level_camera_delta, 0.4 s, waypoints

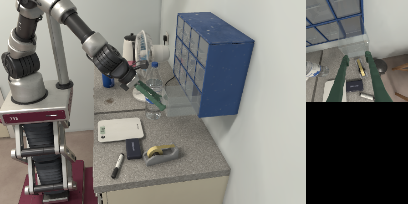R 39 524 840, 70 71 13, 18 0 -98, 54. Camera 827, 1 53 85, 100 -3 0

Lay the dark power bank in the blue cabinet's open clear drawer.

R498500500500500500532
